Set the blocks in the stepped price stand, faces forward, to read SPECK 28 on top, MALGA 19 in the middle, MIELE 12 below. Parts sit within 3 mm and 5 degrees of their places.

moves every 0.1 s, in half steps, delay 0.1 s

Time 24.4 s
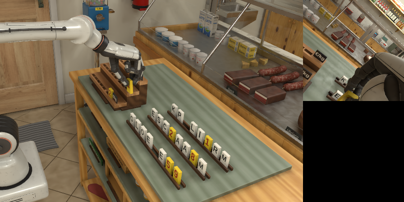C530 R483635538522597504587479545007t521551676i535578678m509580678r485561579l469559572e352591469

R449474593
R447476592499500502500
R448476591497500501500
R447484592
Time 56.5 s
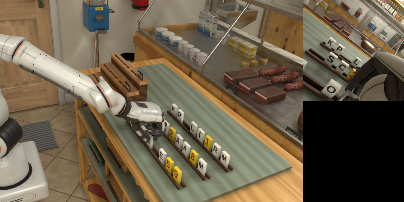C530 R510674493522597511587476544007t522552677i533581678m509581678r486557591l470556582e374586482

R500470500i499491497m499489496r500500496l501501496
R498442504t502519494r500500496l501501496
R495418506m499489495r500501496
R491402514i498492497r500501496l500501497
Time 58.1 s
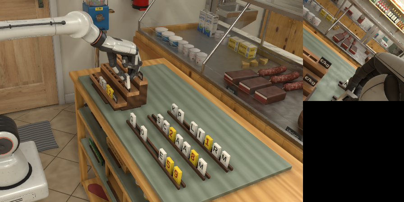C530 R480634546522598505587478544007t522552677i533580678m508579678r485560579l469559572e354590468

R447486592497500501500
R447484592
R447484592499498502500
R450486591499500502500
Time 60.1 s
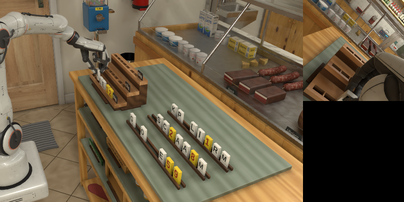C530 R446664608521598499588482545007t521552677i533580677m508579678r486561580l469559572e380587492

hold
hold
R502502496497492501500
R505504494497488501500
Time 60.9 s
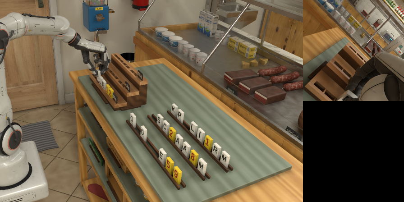C530 R446666608520598498584483551007t521552677i533580678m508579678r486561580l469559572e380587491

R498504499502502501500
R498504499505500503500
R502506492513500506500
R507506486516500508500
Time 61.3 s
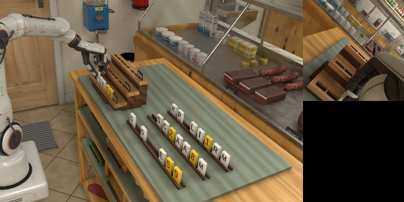C530 R446668607518598503585483550007t521552677i533580678m509579678r486561580l469559572e379586489

R505502489513500506500
R503500495
hold
hold
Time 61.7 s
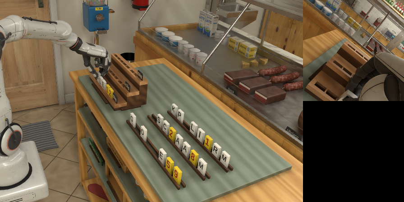C530 R447668607516598508586483549007t521552677i533580678m509579678r486561580l469559572e379586486

R499504497504500497500
R498512495504500495500
R498512495504500497500
R499508497t499515495i499495498m500493497
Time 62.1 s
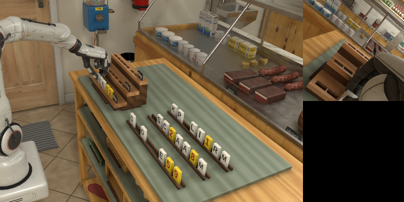C530 R447670606518598510585480548007t521552677i533580678m509579678r486561580l469559572e378586485

Rt500505498i500498499m500498499
R499500497t500499500i500501500m500501500
Rt500499500i500501500
Rt500499500i500502500m500502500
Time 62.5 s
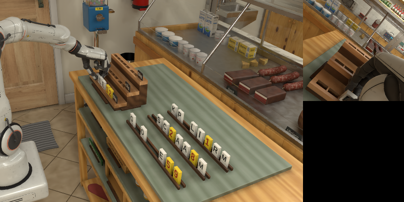C530 R446671606517598510585480548010t521550677i534582678m509581678r486561580l469559572e378586485

Rt500498500i500502500m500502500
Rt500495500i500505500m500506500r500499502l500499502
Rt500496500r500498506
R499498497t500498500i500502500m500503500r500498505l501497507
Rr500498509l501499504
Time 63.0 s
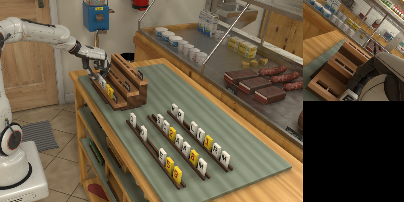C530 R446671606517598510585480548019t521545677i534587678m509585678r486559585l469557576e378586485

Rm500502500l502497505
Rr500499506l501498504
R499494497t500498500i500503501m500505501
R500474496i500503500m500506501r500500502l500500502
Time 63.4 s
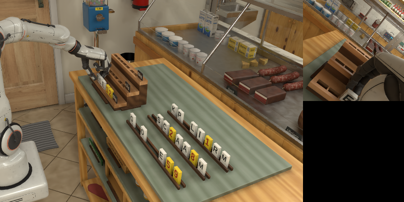C530 R446671606517598510585480548019t521545677i534587678m509586677r486557592l470554581e378586485

R503450493i500502500l501501502
R513430477m500501500r500500501
R524422458500502500500m500499500l500501502
R541438433m500498500
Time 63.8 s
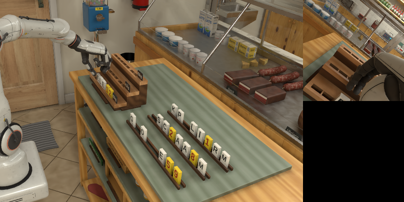C530 R449658602518598510585480548025t521544677i534589678m509591678r486557594l470555584e376586479

R554460415l500500501
R559482404501500498500
R559492404501502498500
R559498404
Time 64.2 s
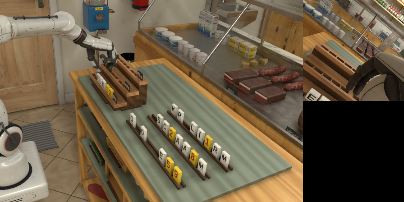C530 R459652585518598511585479548024t521544677i534589678m509589678r486557594l469555585e369588468

R560500402
R560500402499502497500
R561500403
R567502406
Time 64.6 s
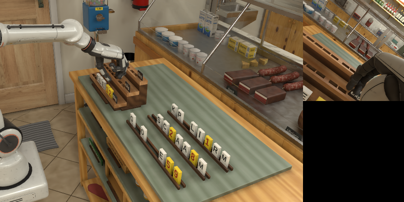C530 R472652564519598512586478547024t521544677i534589678m509589678r486557594l469555585e359589466

R571502410499502497500
R576506419
R582508421
R590510427499504497500
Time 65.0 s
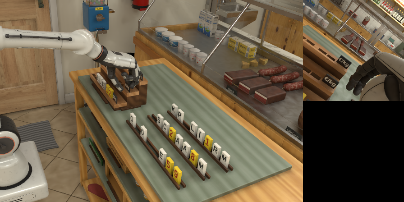C530 R490653544519597512586478546024t521544677i534589678m509589678r486557594l469555585e359589473

R591514435
R594516441
R596516446
R596516448499502497500
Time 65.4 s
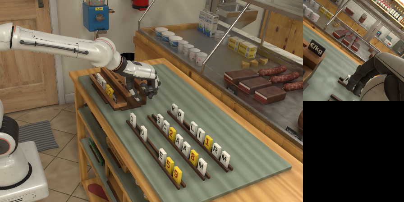C530 R508656532520597512586477545024t521544677i534589678m509589678r486557594l469555585e372586481

R596518451
R596518451
R598518451
R598516451500502496500
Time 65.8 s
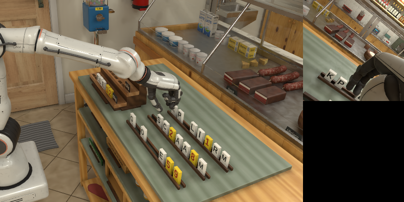C530 R532660519520597511586477545024t521544677i534589678m509589678r486557594l469555585e392587483

R596516452
R594516452
R592518455
R574520464
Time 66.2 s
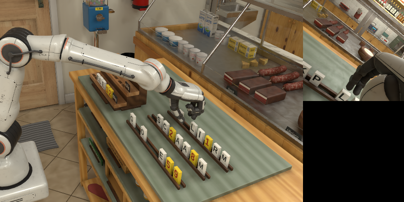C530 R550663509521597511587477544024t521544677i534589678m509589678r486557594l469555585e412593481

R551520477
R524510491
R506502501
hold
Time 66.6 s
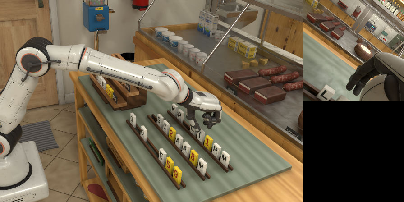C530 R560667504521597511586476544024t521544677i534589678m509589678r486557594l469555585e418596480

R496498503500500500500
hold
hold
hold
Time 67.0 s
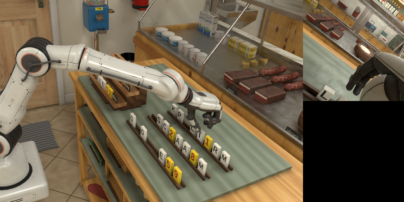C530 R560667504521597511587476544024t521544677i534589678m509589678r486557594l469555585e418596480

hold
R496498503
R496498505
hold
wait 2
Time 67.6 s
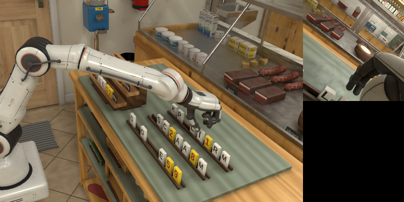C530 R560667505521597511587476544024t521544677i534589678m509589678r486557594l469555585e418596481

R498508499
R498518499
R498526499
R497524501t500504500i500497500m500497500
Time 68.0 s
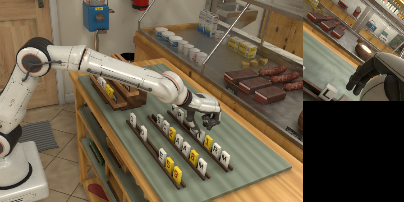C530 R560671505521597511587476544024t521544677i534589678m509589678r486557594l469555585e419597481

R496522500t500506500i500495500m500494500
R498514499t500506500i500495500
R498506499t500506500i500495500m500494500
Rt500505500i500495500m500494500
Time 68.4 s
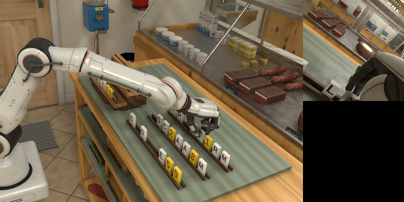C530 R560674505521597511586476544012t521550677i534583678m509583678r486557594l469555585e419597481

Rt500501500i500495500m500494500
Rt500505498i500498499m500498498
Rt501513496i499496498m499496497r500501497l501501497
Rt502520493i498494497m499494496r500500496l501501496
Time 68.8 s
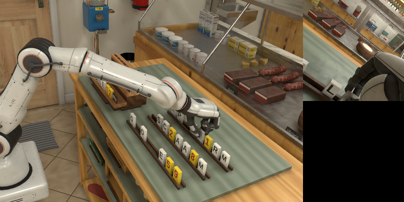C530 R560674505521597511587476544009t521551677i534581678m509581678r486557593l470556584e419597481

Rt502520493i498492497m499491496r500500496
R498494499r500500496l501501496
R498476499r500500496
R498454499499500497500r500501496l501501497
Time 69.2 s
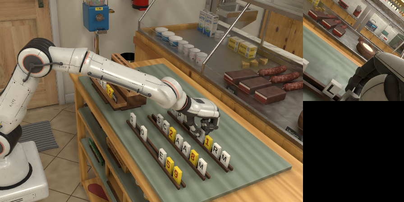C530 R560673505521597511587476544007t521553676i533581678m509581678r486557587l470557579e419597481

R497424501r500501496l500501497
R494404504
R488392507r499501496l500501497
R482392514
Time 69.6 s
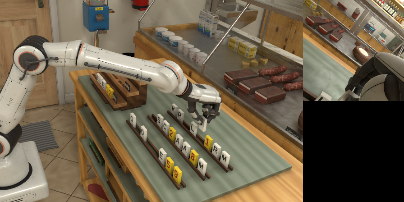C530 R558654506522597511586475544007t521553676i533581678m509581678r486558583l470558575e415595481

R472396527r499501497l500501497
R461406537
R443426550r500502498
R431450562497500501500
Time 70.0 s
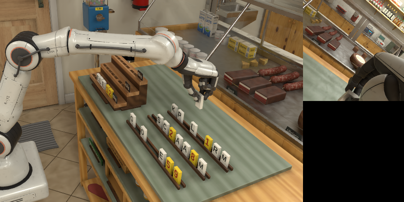C530 R550634513522597511586475544007t521553676i533581678m509581678r486559580l469560572e407592483

R422472571
R418486574497500501500
R418492574497500501500
R418492576
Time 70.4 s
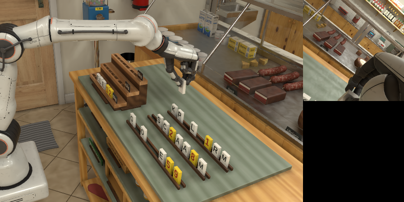C530 R531631532522597508587476544007t521553676i533581678m509581678r486560580l469559572e392588485

R418492576497500501500
R418492574496500503500
R419492572
R419492572498498504500
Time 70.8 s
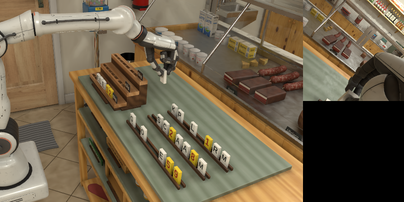C530 R514629548522597506587478544007t521553676i533581678m509581678r486560580l469559572e381586483

R418492574496498503500
R420492575
R418494576497500501500
R418494574
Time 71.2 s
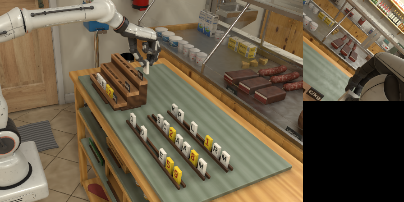C530 R496628565522597503587479545007t521553676i533581678m509581678r486560580l469559572e375586480

R418492574499498502500
R421494573498498504500
R421494573496500503500
R421494573
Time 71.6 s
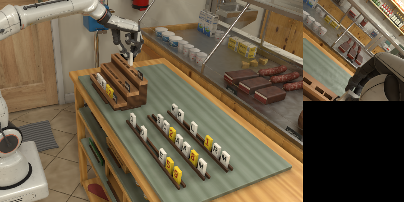C530 R479627581522598501587480545007t521553676i533581678m509581678r486560580l469559572e375586480

R418492576
R418494574498498504500
R420494575496498503500
R421496573
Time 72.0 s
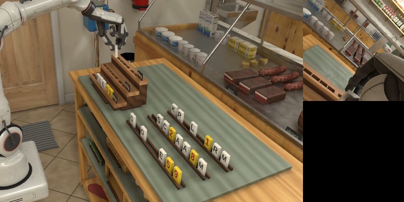C530 R461625598522598500587481545007t521553676i533581678m509581678r486560580l469559572e378586485

R421504573497500501500
R425518569
R434548560
R450574545
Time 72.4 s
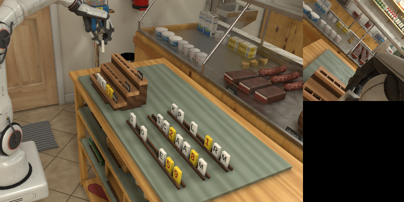C530 R447630611522598498587481545007t521553676i533581678m509581678r486560580l469559572e380587494

R466594530
R478602518
R489604510501498503500
R494596504
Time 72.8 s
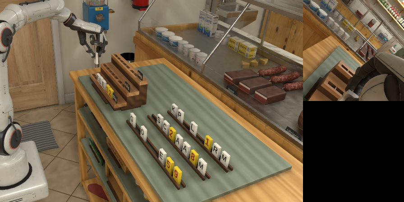C530 R442654617521598498587482546007t521553676i533581678m509581678r486560580l469559572e380588497

R498576499
R499554497
R500526496
hold
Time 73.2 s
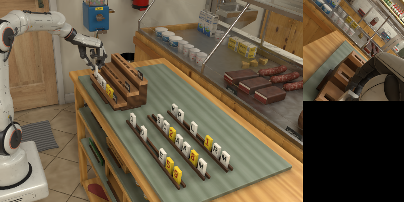C530 R441665617521598499587482546007t521553676i533581678m509581678r486560580l469559572e381588499

hold
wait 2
R501498498
R502498496
R503498495
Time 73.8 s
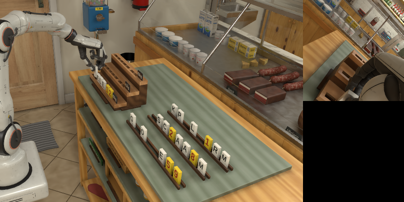C530 R441664617521598499587482546007t521553676i533581678m509581678r486560580l469559572e381588498

R502498496
Rt501518494i499491497r500501499
hold
hold
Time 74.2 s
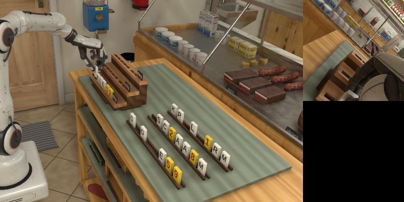C530 R442664617521598499587482546007t521552676i534581678m509581678r486561579l469559572e381588498

R502502496501498498500
R503506495504498497500
R500506496
R500506496
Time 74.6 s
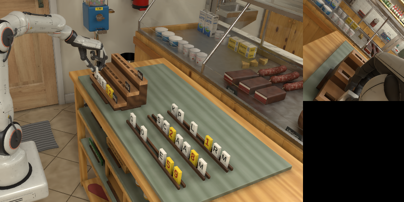C530 R442666616522598500586481546007t521552676i534581678m509581678r486561579l469559572e380588497

R501506498
R501506498
R500504500502498501500
R500502500505498503500
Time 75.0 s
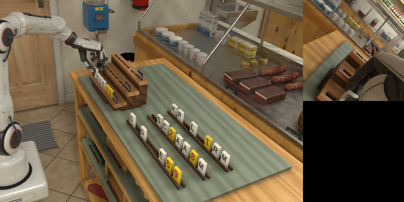C530 R442667616522598501586481547007t521552676i534581678m509581678r486561579l469559572e380588497

R502504492511500505500
R504506486516500508500
R503504488513500506500
hold
